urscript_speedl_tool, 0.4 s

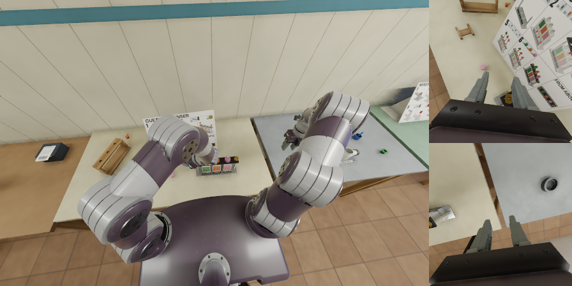R 391 639 412, -1 100 0, 100 1 3, 38. L -146 666 356, -57 74 35, 51 -1 86, 49. Base. Camera 1707, 0 82 57, 100 0 0

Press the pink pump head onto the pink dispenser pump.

speedl(in_tool([0.000, 0.000, 0.000, 0.00, 0.00, 0.00]), a=5) # right
rq_move(151) # right
speedl(in_tool([0.052, -0.051, 0.069, 0.87, -0.18, -1.06]), a=5) # left
rq_move(122) # left
set_base([0.000, 0.000, 0.000])
